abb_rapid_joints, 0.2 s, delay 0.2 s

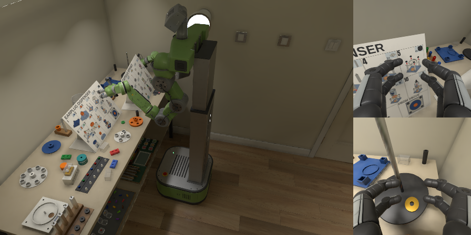R joints 44 7 49 40 76 -74 43, 647 -490 73, 86 18 -47, 20 -98 0, 44, tips 18 -30 130, 18 30 130, -18 30 130, -18 -30 130. L joints 2 -31 56 110 45 -88 101, 551 134 228, 84 -29 -45, -32 -95 0, 40, tips 18 28 147, 18 -28 147, -18 -28 147, -18 28 147. Torso joints 649. Base. Camera -342 1309 1150, 23 -73 -64, -96 -29 -1
T_ROB_R: MoveAbsJ [44.0,6.6,48.7,39.6,75.7,-74.1,43.0], vmax, fine, tool0;
T_ROB_R: g_MoveTo 43.6;
T_ROB_R: Set_thumb [18.4,-29.6,130.5];
T_ROB_R: Set_index [18.4,30.0,130.5];
T_ROB_R: Set_middle [-18.4,29.9,130.3];
T_ROB_R: Set_ring [-18.4,-30.0,130.4];
T_ROB_L: MoveAbsJ [2.1,-31.3,55.7,110.3,45.2,-88.2,100.6], vmax, fine, tool0;
T_ROB_L: g_MoveTo 39.7;
T_ROB_L: Set_thumb [18.4,28.0,146.6];
T_ROB_L: Set_index [18.4,-27.6,146.5];
T_ROB_L: Set_middle [-18.4,-27.6,146.5];
T_ROB_L: Set_ring [-18.4,27.6,146.5];
Set_torso [649.3];
Set_base [0.0,0.0,0.0];

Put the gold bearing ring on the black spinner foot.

T_ROB_R: MoveAbsJ [43.8,7.5,45.6,38.6,76.1,-71.6,39.4], vmax, fine, tool0;
T_ROB_R: g_MoveTo 43.7;
T_ROB_R: Set_index [18.4,30.1,130.4];
T_ROB_R: Set_middle [-18.4,30.0,130.2];
T_ROB_R: Set_ring [-18.4,-30.1,130.3];
T_ROB_L: Set_thumb [18.4,27.7,146.7];
T_ROB_L: Set_index [18.4,-28.2,147.0];
T_ROB_L: Set_middle [-18.4,-28.2,147.0];
T_ROB_L: Set_ring [-18.4,28.2,147.0];
Set_base [0.0,0.1,0.0];
